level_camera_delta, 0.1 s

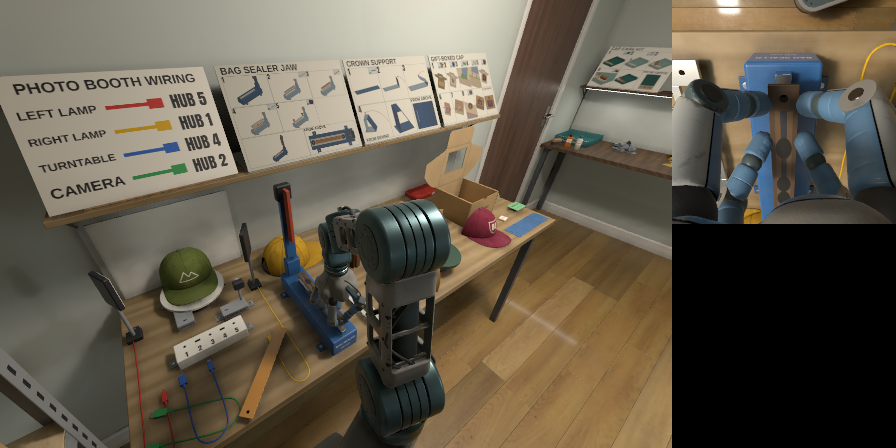R 1 638 528, 0 100 0, -98 0 18, 38, tips 0 -29 156, 28 0 156, 0 28 157, -29 0 157. Base. Head -52 33. Camera 751, 0 55 84, 100 0 0

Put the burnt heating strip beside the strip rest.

R502495501500500500485t500505498i491500496m500489495r512500495 B500500500 E500501
